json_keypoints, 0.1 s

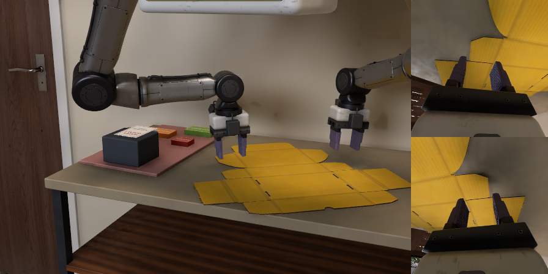R 522 -51 67, -5 5 -100, 70 -71 -7, 50. L 296 179 67, 4 -5 -100, 70 -71 6, 50. Base. Camera -752 -427 451, 80 53 -27, 55 -84 0
{"right": {"points": [528.7, -57.2, 186.9, 497.8, -26.1, 69.9, 546.8, -76.2, 64.7]}, "left": {"points": [291.0, 184.4, 187.0, 320.4, 153.8, 69.4, 271.8, 203.7, 65.0]}, "base": [0.0, 0.0, 0.000]}

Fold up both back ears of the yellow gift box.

{"right": {"points": [526.2, -56.1, 147.0, 495.8, -24.9, 29.8, 544.8, -75.1, 24.8]}, "left": {"points": [290.6, 183.1, 146.9, 320.8, 151.9, 29.7, 271.8, 201.3, 24.7]}, "base": [0.0, -0.1, 0.000]}
